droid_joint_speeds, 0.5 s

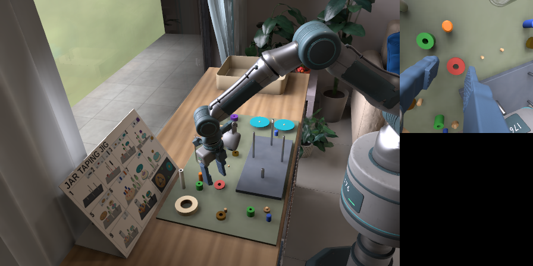R joints 1 46 85 -9 58 -120, 627 -49 66, -15 -13 -98, -82 -54 20, 47. Torso joints 228. Base. Camera 677 841 856, 1 -82 -57, -100 4 -8

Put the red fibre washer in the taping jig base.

[0.05, 0.00, -0.03, 0.23, 0.01, 1.04, 0.47, 0.000, 0.000, 0.000, 0.000]
